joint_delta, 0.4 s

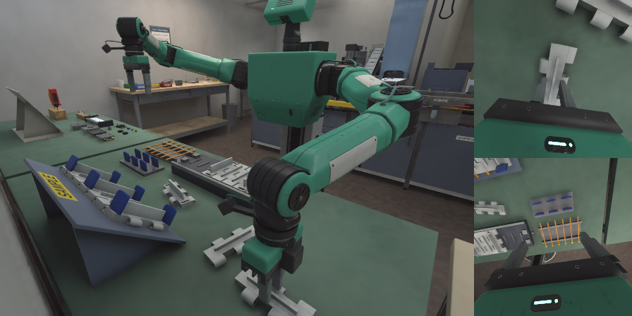R joints 114 56 -96 97 -75 102 -138, 577 -342 308, 0 0 -100, 0 -100 0, 110. L joints 83 36 -92 49 -90 81 -77, 767 404 34, 0 0 -100, -100 0 0, 26. Torso joints 604. Base. Camera 1035 563 409, -69 -62 -38, -66 75 0

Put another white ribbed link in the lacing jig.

L496504500506497490503474 B500500500
